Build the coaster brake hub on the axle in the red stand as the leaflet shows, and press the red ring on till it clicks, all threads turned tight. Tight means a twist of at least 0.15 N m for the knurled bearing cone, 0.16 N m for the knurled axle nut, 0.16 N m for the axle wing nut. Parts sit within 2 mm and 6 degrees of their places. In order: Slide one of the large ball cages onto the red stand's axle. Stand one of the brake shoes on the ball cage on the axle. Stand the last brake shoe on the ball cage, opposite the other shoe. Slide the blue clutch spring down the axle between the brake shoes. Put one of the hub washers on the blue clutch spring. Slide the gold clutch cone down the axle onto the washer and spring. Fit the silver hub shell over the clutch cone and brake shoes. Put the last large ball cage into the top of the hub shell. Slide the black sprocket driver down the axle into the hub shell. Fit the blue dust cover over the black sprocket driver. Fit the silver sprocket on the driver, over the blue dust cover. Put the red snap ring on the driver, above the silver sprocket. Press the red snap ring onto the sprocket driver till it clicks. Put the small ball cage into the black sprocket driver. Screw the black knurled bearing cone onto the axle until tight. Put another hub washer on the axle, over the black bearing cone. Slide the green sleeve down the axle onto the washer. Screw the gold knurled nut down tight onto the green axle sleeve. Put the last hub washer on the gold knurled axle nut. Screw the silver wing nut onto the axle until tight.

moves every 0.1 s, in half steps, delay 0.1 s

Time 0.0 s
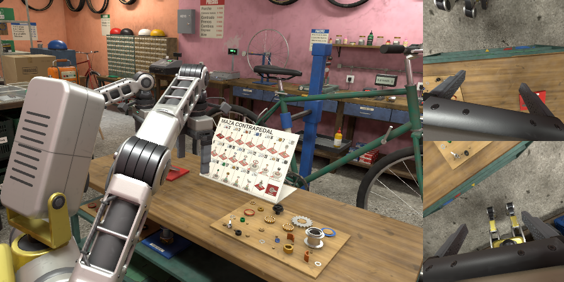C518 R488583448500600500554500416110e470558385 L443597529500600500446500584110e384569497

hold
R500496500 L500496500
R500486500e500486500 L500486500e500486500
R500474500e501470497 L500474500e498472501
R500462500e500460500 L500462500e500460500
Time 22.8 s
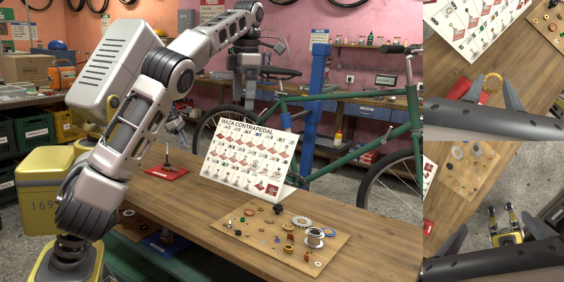C518 R519546463500600500518500402110e478522412 L472624608545589493485500401039e397595564

L428500574501490502500
L431500572500490500500
L436500568500490500500
L450500553501492502500
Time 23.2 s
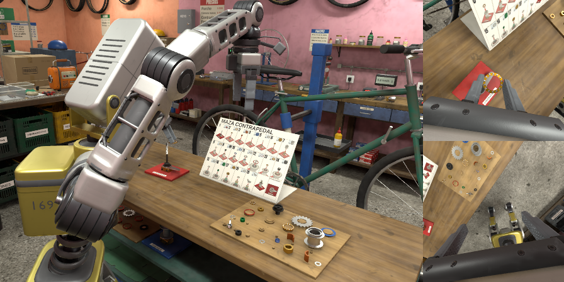C518 R519546463500600500518500402110e478522412 L456624624546589496493499400039e397594565

L467500536
L486498518
L496498505
L500500500
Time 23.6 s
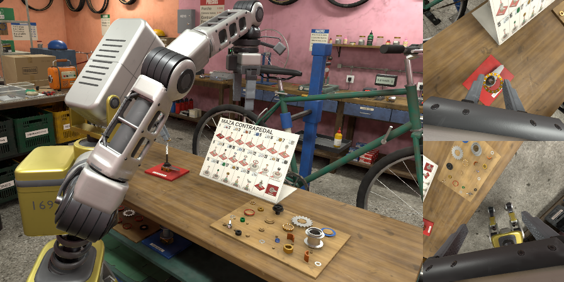C518 R519546463500600500518500402110e478522412 L450624630545589498496500400039e400591566

hold
L500504500
L500518500
L502536499e494514495
L502554499e494520495
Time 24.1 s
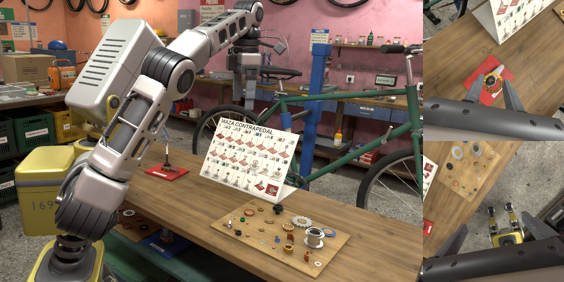C518 R519546463500600500518500402110e478522412 L450625630545589498496500400039e399592566

L500568500e493520493
L500574500e493516493
L500574500e496516495
L500564500e499514496
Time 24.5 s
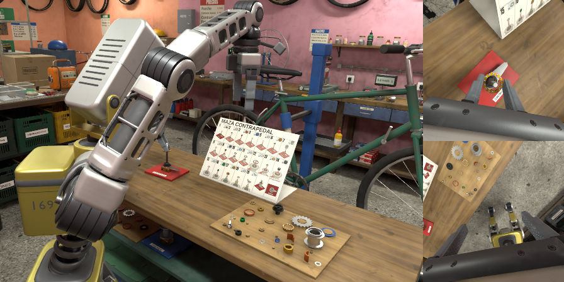C518 R519546463500600500518500402110e478522412 L450639630545589498496500400039e398596565

L500550500e502514496
L498534501e503508498
L500520500
L500508500
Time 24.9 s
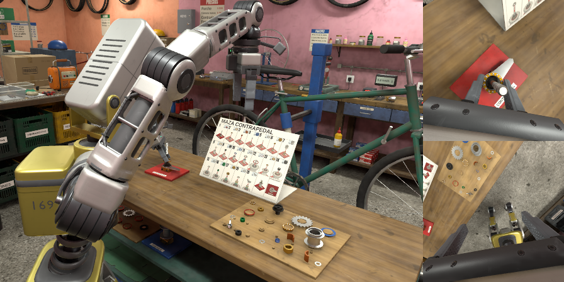C518 R519546463500600500518500402110e478522412 L450651630545589498496500400039e399598564

hold
hold
L500502500
L500508500
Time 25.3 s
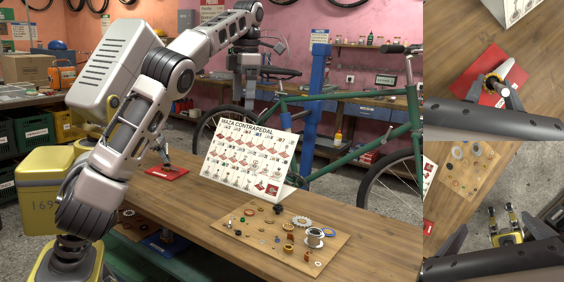C518 R519546463500600500518500402110e478522412 L450652630545589498496500400039e399598564

L500510500
L500510500
L500512500500498500500
L500512500
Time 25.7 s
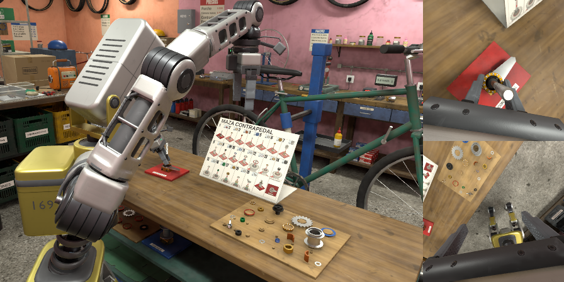C518 R519546463500600500518500402110e478522412 L450654630545589498496500400039e399599564

L500500500500500500500
hold
hold
hold
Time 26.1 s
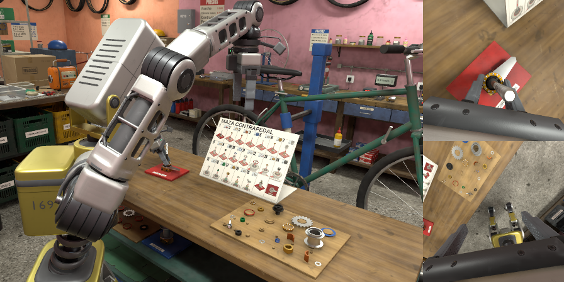C518 R519546463500600500518500402110e478522412 L450654630545589498496500400039e399599564

hold
hold
L497500500
hold
hold
L500500500
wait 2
L500502500
L500508500
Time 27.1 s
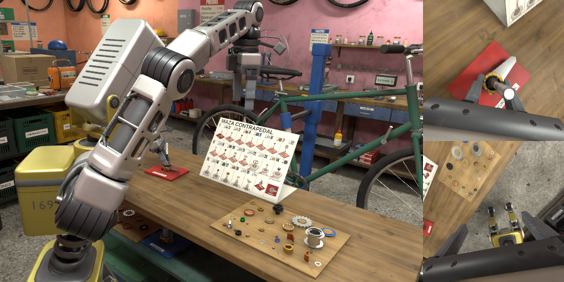C518 R519546463500600500518500402110e478522412 L450654630545589498496500400039e399599564

L500510500
hold
hold
L500500500500500500514
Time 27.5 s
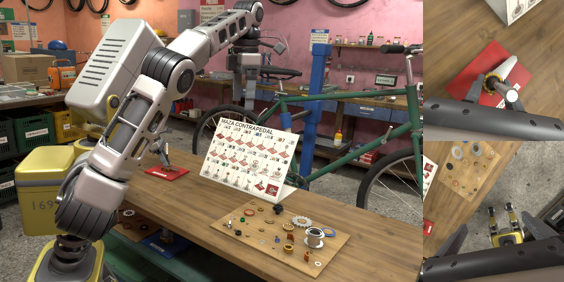C518 R519546463500600500518500402110e478522412 L450656630545589498496500400039e399599564

hold
hold
hold
L500478500
L500452500
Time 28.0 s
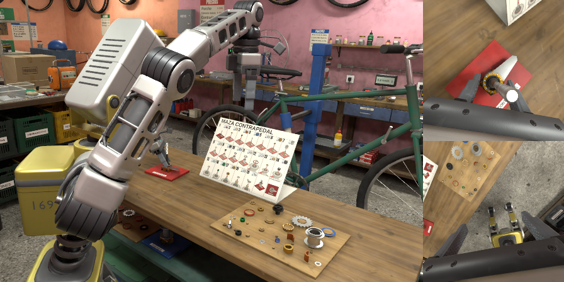C518 R519546463500600500518500402110e478522412 L450655630545589498496500400053e398598564

L500426500
L502408499
L504398495e498484501
L512400486500498500491e501492502
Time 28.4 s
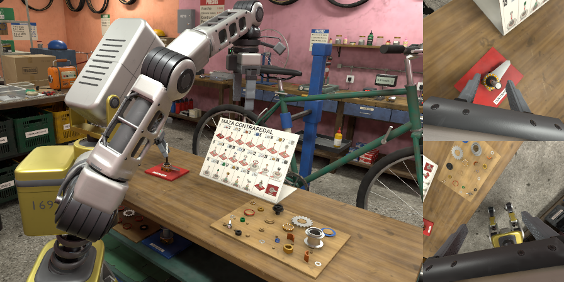C518 R519546463500600500517500402110e478522412 L450641630546589498496500400053e397595564

L530424463500494500500
L549456438501492502500
L560486422500492503500
L565504419498492501500e481520487
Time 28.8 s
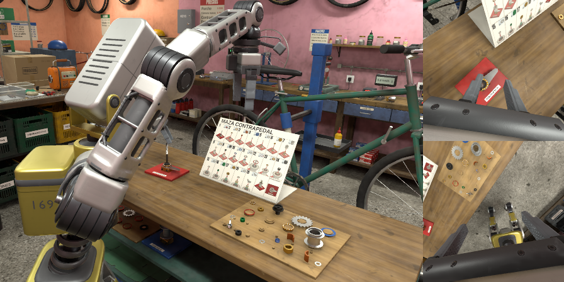C518 R519546463500600500518500402110e478521412 L458624620545589501501501400044e393596562

L566514418497490500500
L568514416499490498500
L567514415500490500500
L565516416498490501500e504500502
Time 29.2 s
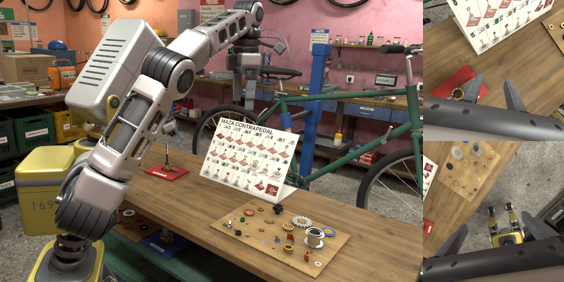C518 R519546463500600500518500402110e478522412 L470626605544590504507501400044e391598561

L566514418498490501500e513496508
L566512418497490500500e522486514
L565514416498492501500e527478517
L565514419500490500500e538478519
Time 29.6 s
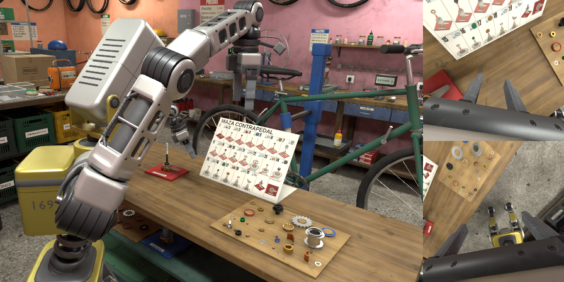C518 R519546463500600500517500402110e478522412 L486629584543590507516500401044e395595564

L566512418500490500500
L566512418498490501500
L564514417498490501500
L564512417497490500500
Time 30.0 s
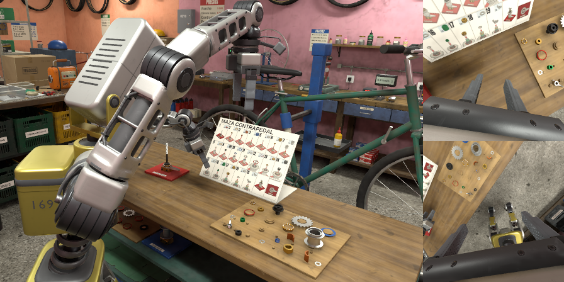C518 R519546463500600500518500402110e478521412 L499632568541590510522501402044e404589568

L564512417499490498500
L565512419500490500500
L565512419498490501500
L566512418498490501500
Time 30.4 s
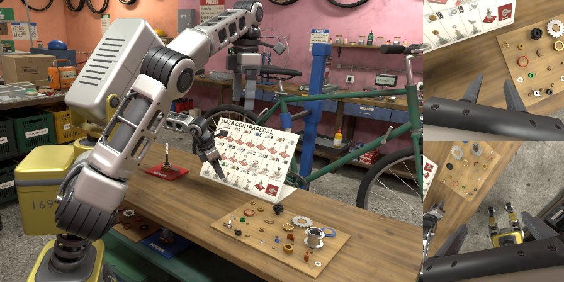C518 R519546463500600500518500402110e478521412 L513635550540591513529501404044e424578570

L565512416500490500500e618460472
L564510417500490500500e614466462
L565510419498490501500e608476454
L564512417498490501500e605484444
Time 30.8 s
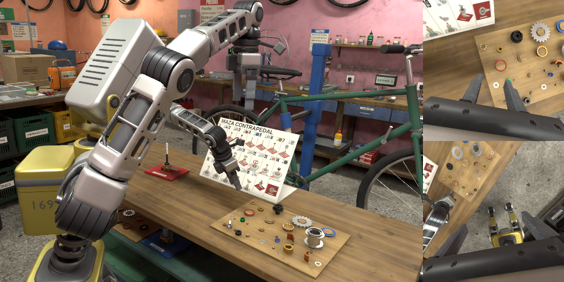C518 R519546463500600500518500402110e478521412 L527637532539591516536501407044e449570565

L565512416500490500500e599492439
L565512416500490500500e591494432
L564512417499490498500
L565512419499490498500
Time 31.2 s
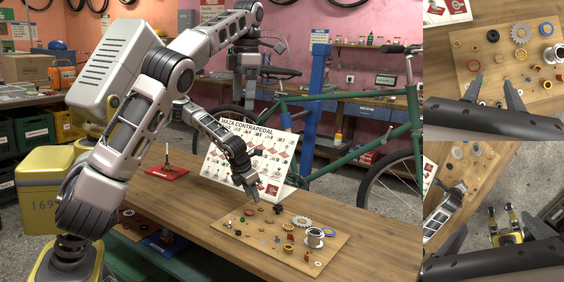C518 R519546463500600500517500402110e478522412 L543640512536591519545501411044e476568547

L565512419498490501500
L565512416498492501500
L564512417500492500500
L564512417500490500500
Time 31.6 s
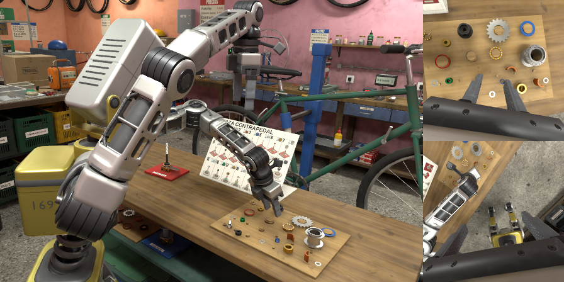C518 R519546463500600500518500402110e478522412 L556643496534592520550500414044e487571533

L563512420500490500500
L558510426500492500500
L545508443499494498500
L532506462499496498500
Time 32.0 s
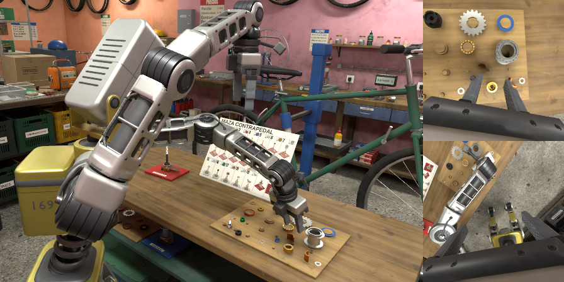C518 R519546463500600500518500402110e478522412 L570646477532592523557501418044e498579506

L517502483
hold
hold
hold
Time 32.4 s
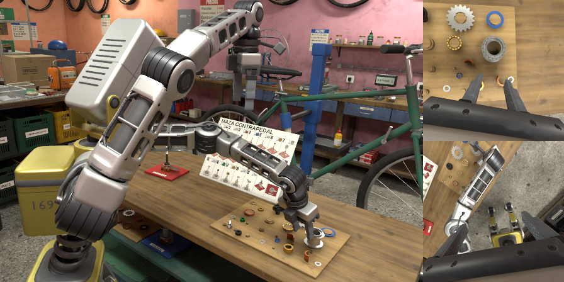C518 R519546463500600500518500402110e478522412 L573646473532592523558500419044e498581501

L501500502
B500500501
B500500511
B500500527
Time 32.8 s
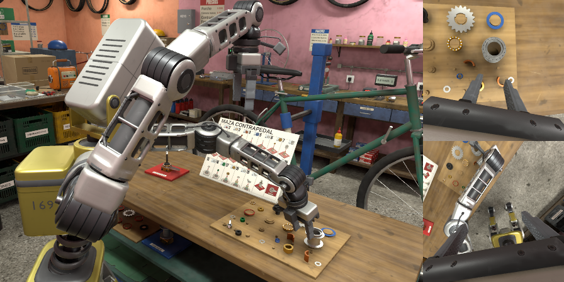C518 R519546463500600500518500402110e478522412 L573646474532592523558500419044e498581502

R500500503 L500500503 B500500539
L501500504500498500500 B500500539
B500500526
hold
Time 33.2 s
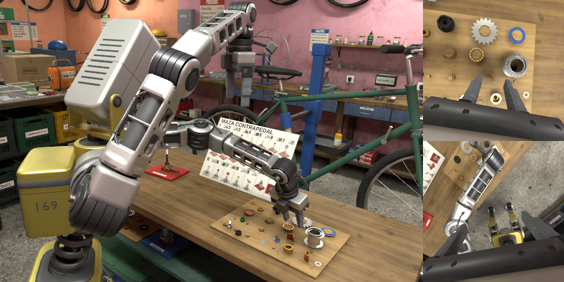C518 R515546475500600500529500404110e481522419 L568646491529592526568500426044e490581510

L500500496
L500500496
R500500500
hold
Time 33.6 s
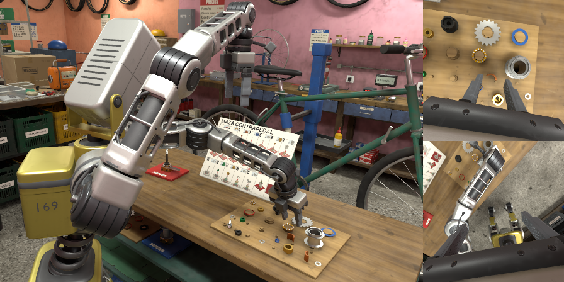C518 R516546474500600500529500404110e481522419 L568646490529592527568500426044e491581510

hold
L500516500
L501532502
L499536503
L501530502
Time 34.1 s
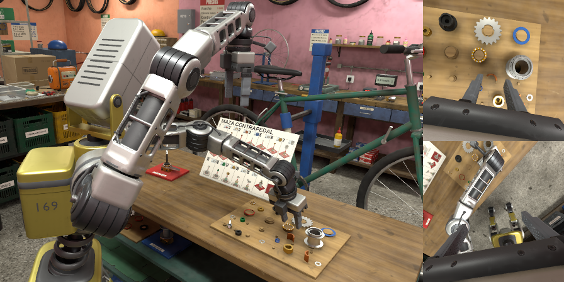C518 R516546474500600500529500404110e481522419 L568650490529592527568500426044e491583509

L500518500
hold
hold
hold
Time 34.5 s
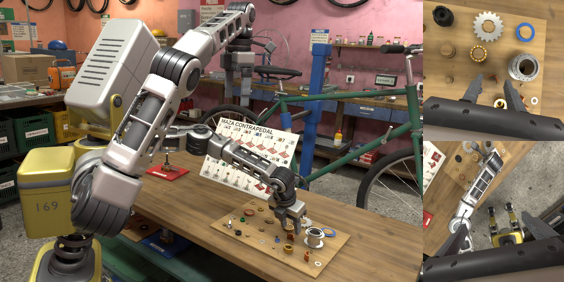C518 R516546474500600500529500404110e481522419 L568654491529592527568500426044e491585509

L500516500500502500500
L500532500
L500538500
L500534500
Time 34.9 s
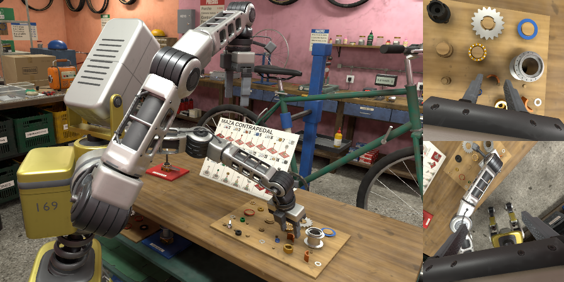C518 R516546474500600500529500404110e481522419 L568659491529592526567500426044e491588508

L499524498
L500514500
hold
L500502500
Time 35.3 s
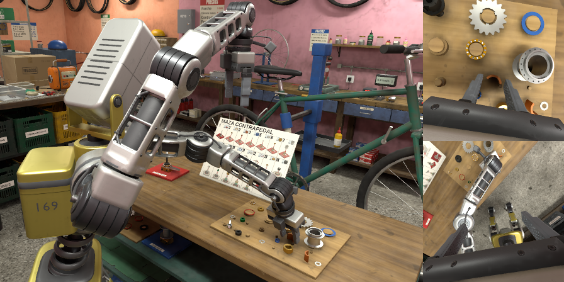C518 R516546474500600500529500404110e481522419 L568663491529592526567500426044e491590507

L500500500500500500460
L500500500500500500460
L500500500500500500468
hold
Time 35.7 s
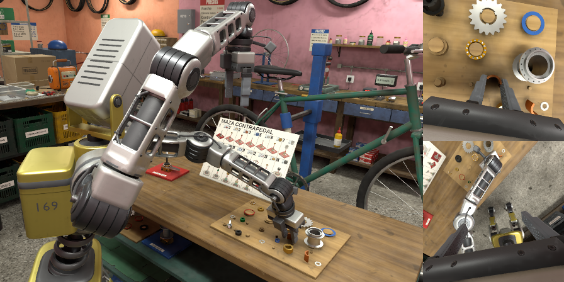C518 R516546474500600500529500404110e481522419 L568663491529592526567500426029e491591506

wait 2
L500478500
L500452500
L499422503
L496404505
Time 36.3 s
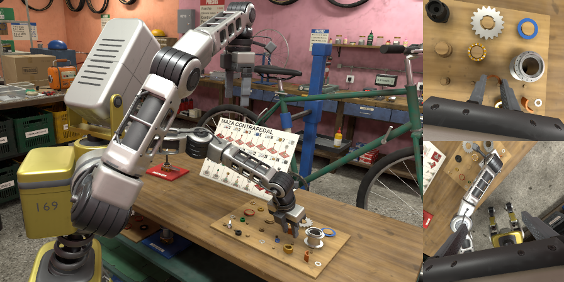C518 R516546474500600500529500404110e481522419 L568656491529592526567500426029e491587508

L489396513
L480400525498498501500
L466410542498496501500
L453424556500494500500
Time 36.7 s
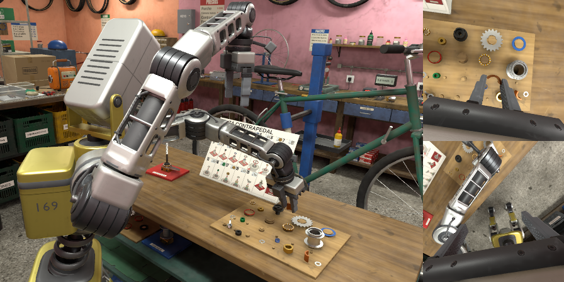C518 R516546474500600500529500404110e481522419 L564632496529592526568500427029e487571519

L442446569500492500500
L436464577501492502500
L431482582501492502500
L431494585501492502500e438482578
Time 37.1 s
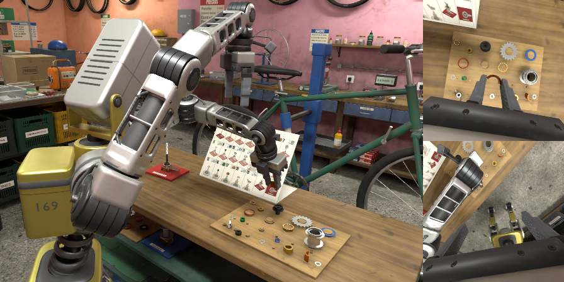C518 R516546474500600500529500404110e481522419 L552623510528592528571500430029e479565533

L429502586498492501500
L430502583498492501500
L431502585501492502500
L431500585501490502500
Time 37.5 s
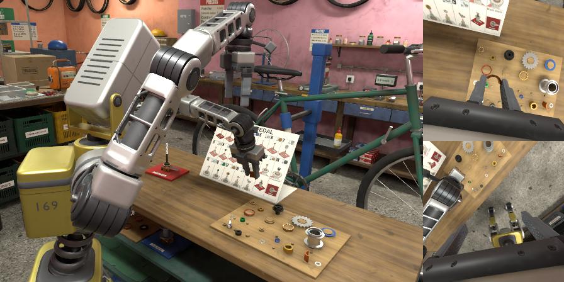C518 R516546474500600500529500404110e481521419 L537623528526592529575499434029e465563550

L430500583501490502500
L428502584500492500500
L431500585500492500500e412508540
L431500585501492502500
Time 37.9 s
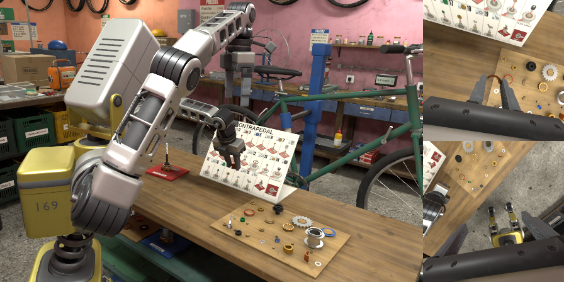C518 R516546474500600500529500404110e481522419 L519623549524592531580499440029e442565564

L430500583501492502500
L430502583500492500500
L431500585500492500500
L430498583501492502500
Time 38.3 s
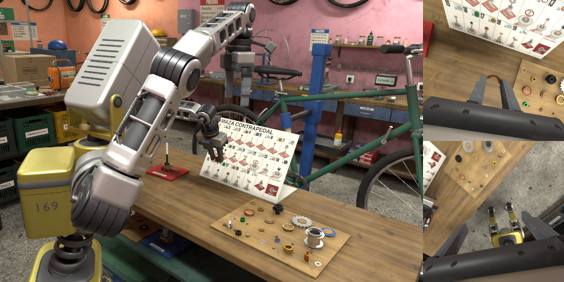C518 R516546474500600500529500404110e481522419 L506623565522592532583499444029e427570569

L430500583501492502500
L430500583500492500500
L431500585500492500500
L431500585500492500500
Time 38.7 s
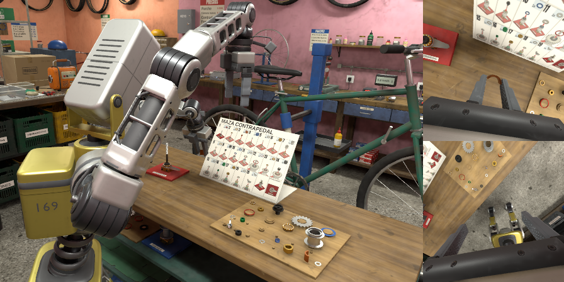C518 R516546474500600500529500404110e481522419 L490623583520592533586500449029e410577570

L430500583502492499500
L430500583503490501500
L431500585501490502500
L431500585500492500500
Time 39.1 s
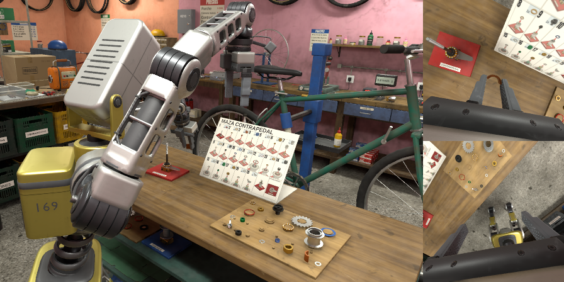C518 R516546474500600500529500404110e481522419 L475623602518592535589500455029e397584568

L430500583500492500500e473522488
L431500582500492500500e482520492
L435500580501492502500e487514493
L436500575501492502500
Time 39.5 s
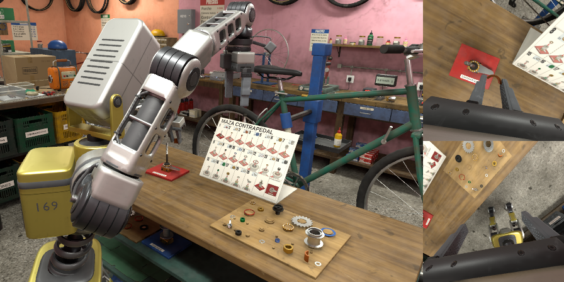C518 R516546474500600500529500404110e481522419 L460623620516592535592499460029e391588565

L450500558502494499500
L465500540502496499500
L484498520
L497498506
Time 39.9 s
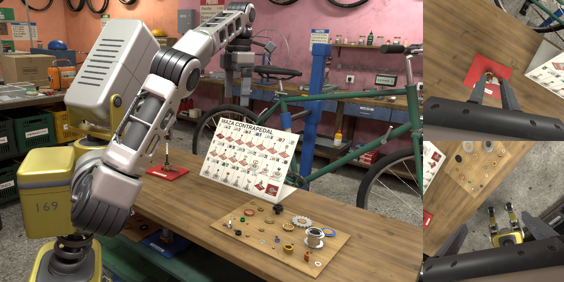C518 R516546474500600500529500404110e481522419 L450623631515592536593499463029e389589565

hold
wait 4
L502500499
hold
hold
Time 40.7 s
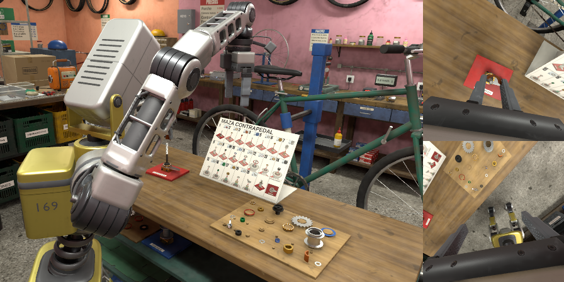C518 R516546474500600500529500404110e481522419 L450623631514592536593500463029e390589565

hold
L499518498
L499536498
L497556499
L497568499
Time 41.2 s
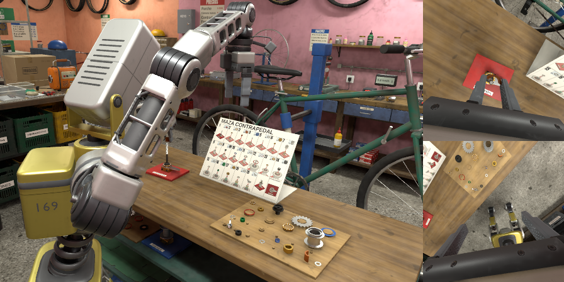C518 R516546474500600500529500404110e481522419 L450627631514592536593500463029e389589564

L499572498
L500572500e499510498
L500562500
L500548500
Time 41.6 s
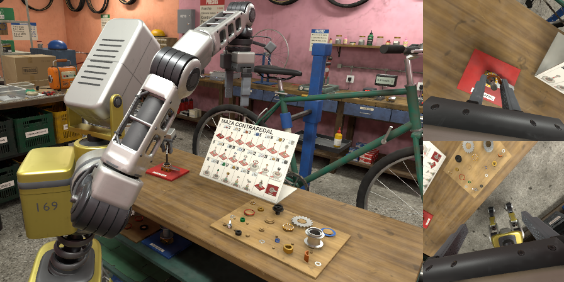C518 R516546474500600500529500404110e481522419 L450642631514592536593500463029e388591564

L500532500
L500520500
hold
L500502500
